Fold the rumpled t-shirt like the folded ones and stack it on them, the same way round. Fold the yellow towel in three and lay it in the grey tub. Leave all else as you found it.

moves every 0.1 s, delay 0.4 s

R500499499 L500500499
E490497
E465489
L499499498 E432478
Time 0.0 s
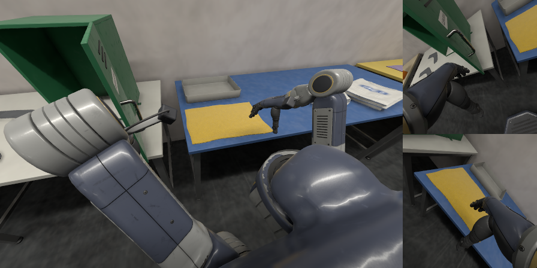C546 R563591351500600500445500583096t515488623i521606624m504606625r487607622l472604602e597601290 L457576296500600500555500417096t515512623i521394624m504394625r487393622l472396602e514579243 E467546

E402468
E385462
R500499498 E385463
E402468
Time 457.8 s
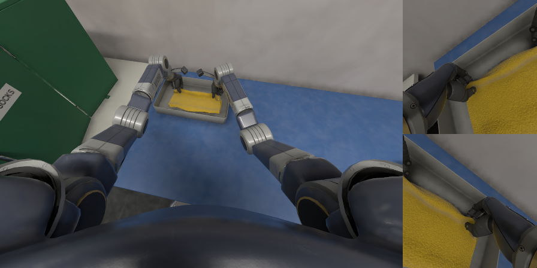C562 R518648389487598486515516598004t514539623i522558625m504559625r487554622l473555609e548605297 L468648399507598482480484403001t519459623i521441625m504443625r488447621l472446609e444592306 E500562

hold
hold
R500499498
L500499498
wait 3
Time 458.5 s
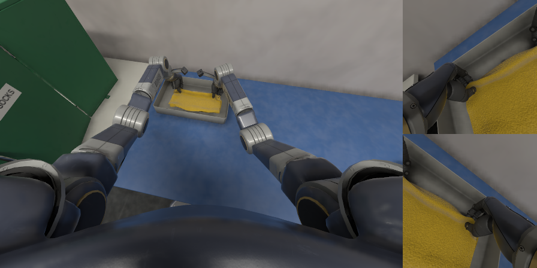C562 R518648389488598486515516598004t514539623i522558625m504559625r487554622l473555609e548605297 L468648399507598483480484403001t519459623i521441625m504443625r488447621l472446609e444592306 E500562

R500500500501500500500t503517493 L501499499501500500500t498489496i499509497m500503499r500499500l500498500
R501500500502500500500t503512496i499492498m500495498r500501500l500501500 L502500500502500500500t497499500i499504499m500500499r500495500l500495500
Rt502501499i499499499m500500499r500505500l500506500 L502500500502500500500t497508501i500498500m500496500r500491500l500492500
R501499500501500500500t501493501i499503500m500503500r500508500 L502499500t496510501i500497500m500495500r500492500l500493500
R501500500502500499500t501493501i499504500l500507500 L502499500502500499500t497509501l501495500
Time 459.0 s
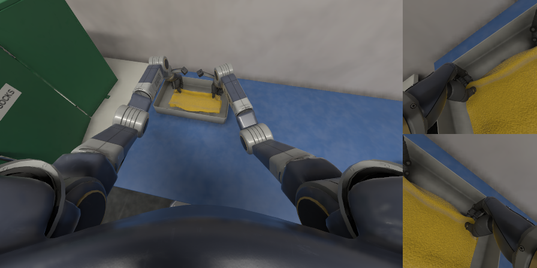C562 R518648389488598487515515598004t514539623i522558625m504559625r487554622l473555609e548605297 L468648399507598483480485403002t519459623i521441625m504443625r488447621l472445609e444593306 E500562

R501500500t501490501i500506500m500505500r500506500l500507500 L502499500t498510500i500495500m500496500r500495500l501495500
R500500500501499500500t501492501r500504500l500506500 L501499500501500500500t499508500l500496500
R500499501501499500500t500494500i500504500m500505500r500505500l500506500 L501499500502500500500t499509500i500496500m500496500r500495500l500495500
R501499501501500500500i500503500r500504500l500504500 L501499500t500505500i500496500m500496500r500496500l500495500
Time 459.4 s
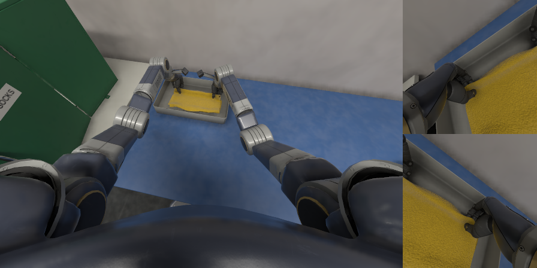C562 R518648390488599489515513598013t515534624i521561625m504561625r487561622l473561609e549606296 L469648400508599486480488403014t515468624i521439626m504438625r488438621l472437609e444594305 E500562

R501499501t500497500i500503500m500504500r500504500l500505500 L501499501t501502500i500496500m500496500r500496500l500495500
R501500501501500500500t500497500i500504500m500504500r500504500l500504500 L501499501501500500500t501501500i500496500m500495500r500496500l500495500
R501499501502500500500t500496500i500504500m500504500r500504500l500504500 L501499501i500496500r500496500
R501499501i500504500m500503500r500504500l500503500 L500499500501500500500t500502500i500496500m500496500r500496500l500496500
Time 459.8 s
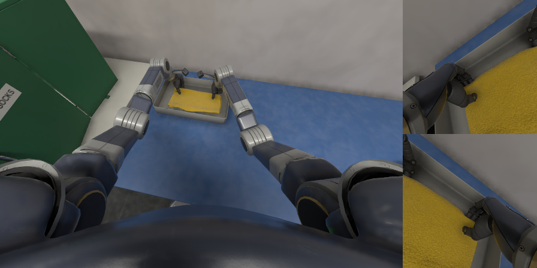C562 R518648391488599491514511598026t515526624i521567625m504567625r487567622l472569609e549606296 L469648401508599488480489403029t514477624i521433626m504433625r488432621l473430609e444594305 E500562

R500499501501500500500t500496500i500504500m500504500r500504500l500504500 L501498501t500503500i500496500m500496500r500496500l500497500
R500499501501500500500t500496500i500504500m500504500r500504499l500504500 L500499501501500500500t500504500i500497500r500496500l500497500
R501499502t500495500i500504500m500504500r500504499l500504500 L501499501502500499500t500504500i500496500m500496500r500496500l500496500
R501499502501500500500i500503500m500503500r500503500l500503500 L500500500r500497500
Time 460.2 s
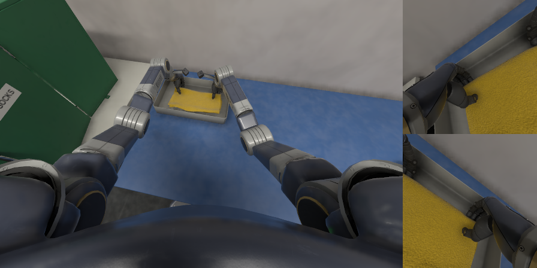C562 R518648392488599492514509599034t515523624i521571625m504571625r487572622l472573609e549606296 L469648402508599489480491403035t515478624i521429626m504429625r488428621l473426609e444593306 E500562

R500499501t500496500i500504500m500504500r500504500l500504500 L500499500t500504500i500496500m500496500r500496500l500496500
R500499501501500500500t500497500 L501499501501500500500
hold
hold
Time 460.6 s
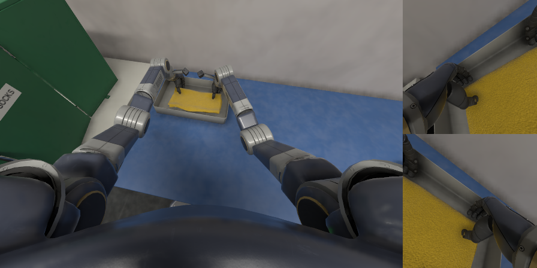C562 R519648393488599493514508599044t515517624i521576625m504576625r487577622l472579610e549606297 L469649403509599490480492402044t515483624i521424626m504424625r488423621l472421609e445593306 E500562

hold
Lt501500500
hold
hold
R502496498501500499500 L499495497
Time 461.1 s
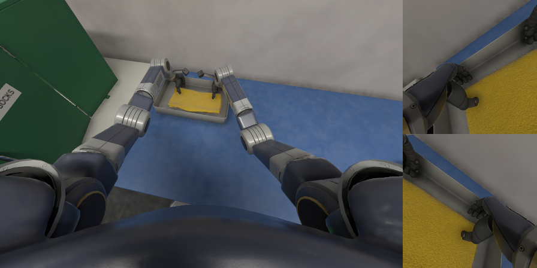C562 R519648394488599494514508599049t515515624i521579625m504579625r487579621l472581610e549605297 L470649404509599491479493402049t515486624i521422626m504421625r488421621l472419609e445592306 E500562

R503492497 L497490497
R502489497501500500500 L496489497501500500500
R502489497 L496489497t500499500
R503490497501500500500 L496490497
R503491497 L497489497
R502491497 L497489497501500500500
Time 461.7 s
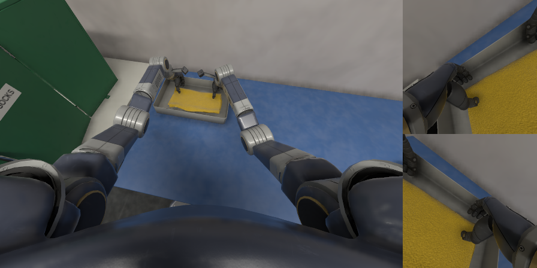C562 R519646393489599495514506599049t515515624i521579625m504579625r487579621l472581610e549606296 L468646403509599492479494402049t515486624i521422626m504421625r488421621l472419609e444593305 E500562

R501489496501501500500t500498500i500501500m500501500r500502500l500502500 L497488496t500502500i500498500m500498500r500499500l500498500
R500484491 L497485491501500500500
R498479485502500499500t500496500i500503500m500503500r500503500l500503500 L497480485502500499500t500504500i500497500m500497500r500497500l500496500
R497476483 L497477483502500499500
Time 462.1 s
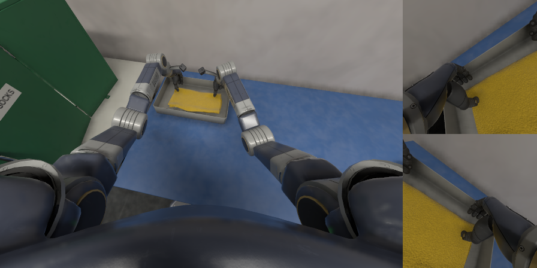C562 R520642392489599496514505599049t515515624i521579625m504579625r487579621l472581610e550607296 L467641403509599493480495402049t515485624i521422626m504421625r488421621l472419609e442594304 E500562

R497477482502500500500t500497500i500504500m500504500r500503500l500503500 L496476482502500500500t500504500i500496500m500497500r500496500l500497500
R497478483502500500500t500497500r500503500l500503500 L497477482502500500500m501497500l500498500e490507493
R497479482502500500500t500497500i500503500m500503500r500503500l500503500 L497479482t500503500i500497500m501496500r500496500l500497500
R495481478502500500500t500496500i500503500m500503500r500504500l501502500 L496481478501501499500t500503500i500497500m500496500r500497500l501499500
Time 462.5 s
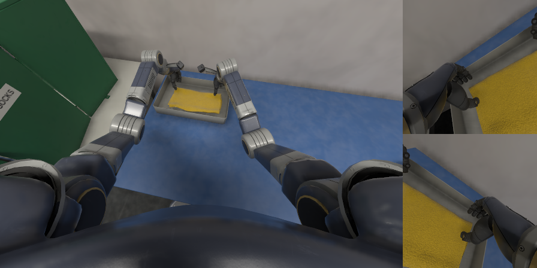C562 R520632387490599500515502599055t515511624i521582625m504582625r487582621l472584610e551609294 L465632397510599496480498402055t515488624i521418626m503418625r488418621l472415609e438599301 E500562

R494484472502500499500i500503500m500503500l501502499 L495484471502501499500t500504500i500497500m500496500r500496500l500497500
R494485468502499499500t500496500i500504500m500504500r500504500l500503499 L494485468502500499500t500504500i500496500m500496500r500496500l500497499
R494486468502499500500 L494485468502500500500t500504500i500496500m500497500l500497499
R494487469502500500500t501495500i500505500m500505500r500504500l499506498e502507491 L494486469502500500500t500504500i500495500m500496500r500496500l500496499
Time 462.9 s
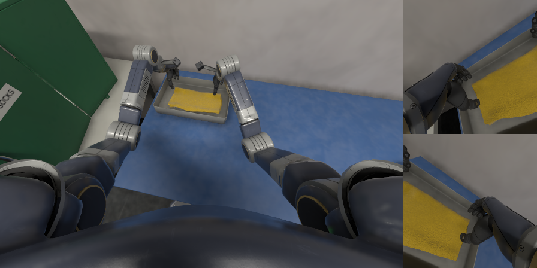C562 R518624379490599503515499599062t515508624i521585625m504585625r487586621l472588609e551612290 L464624390510599498479501402062t515491624i521415626m504414625r488414621l472412609e434604296 E500562

R494487469 L495486469t500504500
R495486469501500499500t500495500i500505500m501505500r500505500l500506498 L495486469501500499500t500505500i500496500m500496500r500495500l500496498
R495487471502500499500 L495487471502500499500m500497500
R497492482501500500500 L496492482t500502500l500498499
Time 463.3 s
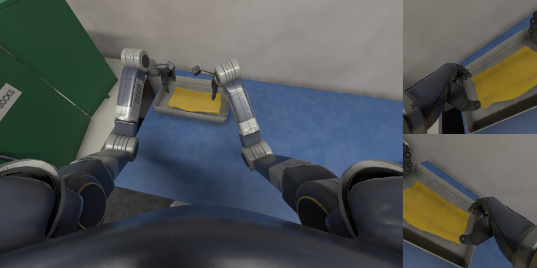C562 R515617364491599507515494599072t515503624i521590625m503590625r487591621l472591609e551616285 L461617374511599503480505402073t515497624i521409626m504409625r488409621l472407608e432611288 E500562

Rm500501500 L499497494l500501501
R500499500
Ll501500500
Ll500499499
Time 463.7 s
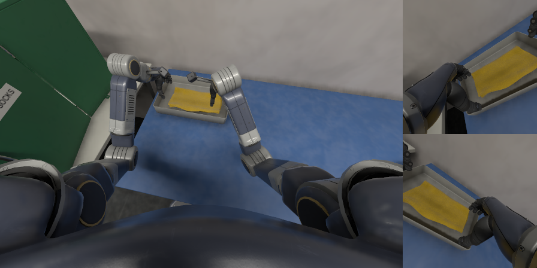C562 R514613355491599509515492599080t515499624i521594625m504594625r487595621l472595607e551619282 L459612365512599505480508402080t515501624i521406626m504406625r488405621l472405606e431615282 E500562

hold
hold
L501499499
hold
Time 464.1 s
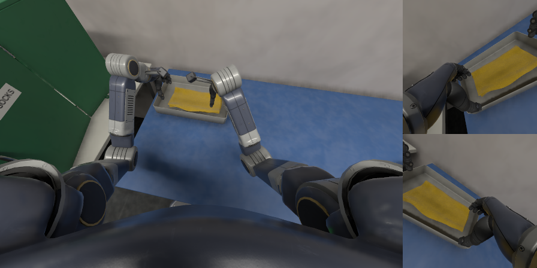C562 R513613355491599509515493599080t515499624i521594625m504594625r487595621l472596607e551618282 L459612365512599505480507402080t515501624i521406626m504406625r488405621l473406607e431615282 E500562

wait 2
B499500499
B494497493
B485492481
B474488468
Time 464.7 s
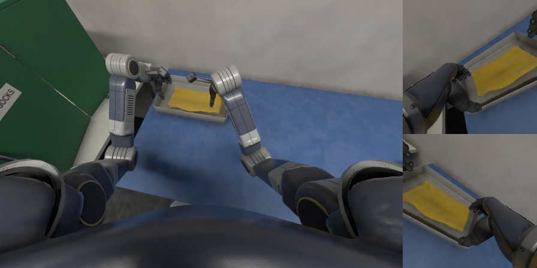C562 R513613355491599509515493599080t515499624i521594625m504594625r487595621l472596607e551618282 L459612365512599505480507402080t515501624i521406626m504406625r488405621l473408608e431615282 E500562

B463484456
B454480446
B448477439
B445476434
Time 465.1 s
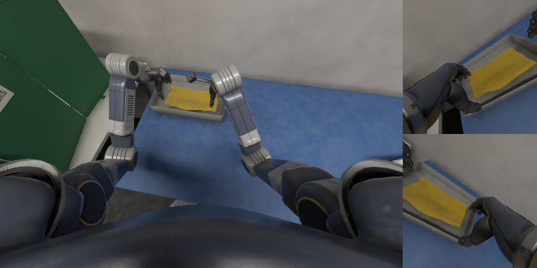C562 R514613354491599508515493599080t515499624i521594625m504594625r487595621l472596607e552618280 L460613364512599504480507402080t515501624i521406626m504406625r488405621l473408608e432615280 E500562

B443476431
B443476431
L499499499 B446477435
B451479441
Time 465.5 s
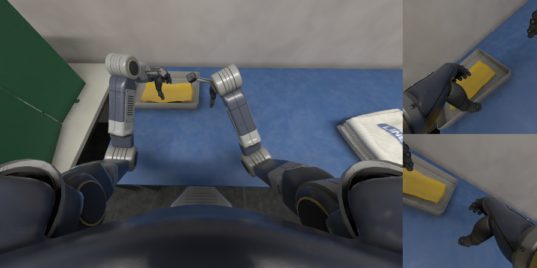C562 R513613355491599509515493599080t515499624i521594625m504594625r487595621l472596607e547619286 L459612365512599505480507402080t515501624i521406626m504406625r488405621l473408608e427615283 E500562

B458482449
B466485460
B477489472
B488494485
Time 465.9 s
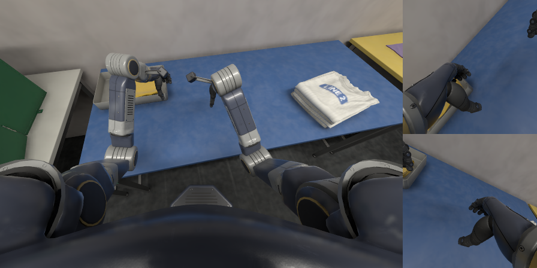C562 R513612355491599509515492599080t515499624i521594625m504594625r487595621l472596607e550619282 L459612365511599505480507402080t515501624i521406626m504406625r488405621l473408608e430615283 E500562

hold
hold
hold
hold
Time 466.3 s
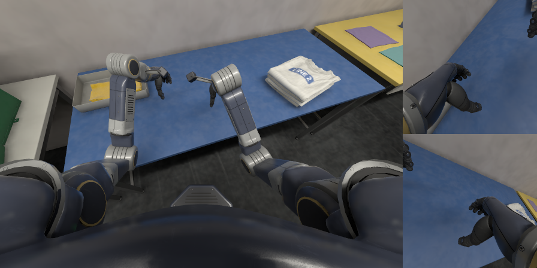C562 R513612356491599509515492599080t515499624i521594625m504594625r487595621l472596607e550618283 L459612366511599505480507402080t515501624i521406626m504406625r488405621l473408608e430615284 E500562

hold
hold
hold
hold
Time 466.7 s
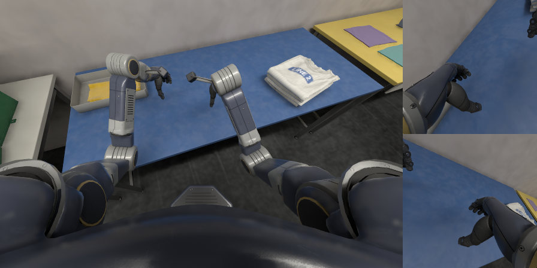C562 R513613355491599509515493599080t515499624i521594625m504594625r487595621l472596607e551618281 L459612365512599505480507402080t515501624i521406626m504406625r488405621l473408608e431615282 E500562

hold
hold
hold
hold
